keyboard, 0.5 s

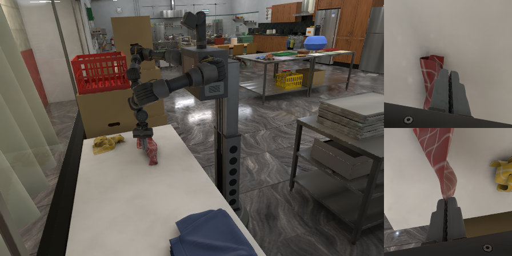R -413 580 1666, -3 100 7, -93 0 -36, 2. L -321 671 1283, -1 100 -5, -100 -1 8, 2. Base. Camera 1604, -2 40 92, 100 5 0

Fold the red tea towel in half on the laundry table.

R> a2 f6 s7 k3 e1 l1 x2 L> d23 r46 s36 i2 q11 x1
